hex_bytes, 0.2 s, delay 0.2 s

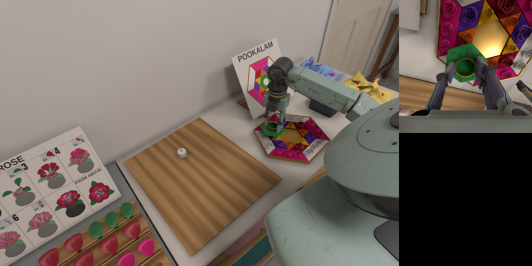R 224 675 730, -1 100 0, 82 0 -57, 43. Base. Camera 761, -8 68 72, 99 12 0

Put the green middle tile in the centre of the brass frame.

89F8F686A800800800B90800800800
